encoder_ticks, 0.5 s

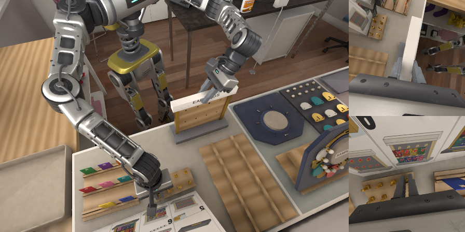R joints 75 45 -100 53 85 -57 41, 568 -425 857, 19 -10 -98, -48 -88 0, 9. L joints 82 -2 -73 48 101 -87 -70, 500 -98 1049, -25 -44 -86, -87 49 0, 26. Torso joints 482. Base. Camera 677 -439 1491, -38 40 -83, 76 65 -3
2896,2564,913,2654,3014,1396,2514,9,2980,2026,1216,2594,3199,1058,1246,26,482,0,0,2048

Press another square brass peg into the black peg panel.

2899,2565,915,2656,3012,1391,2515,0,2978,2024,1213,2591,3195,1060,1244,0,481,0,0,2048
